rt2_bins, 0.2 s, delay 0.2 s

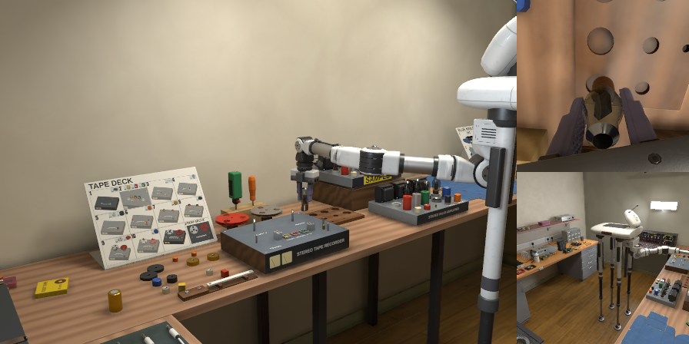R 878 233 99, 0 0 -100, -95 -30 0, 36. Base. Camera -560 1444 610, 81 -55 -21, -57 -82 -3

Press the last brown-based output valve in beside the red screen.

0 109 97 139 128 128 146 254 128 128 128
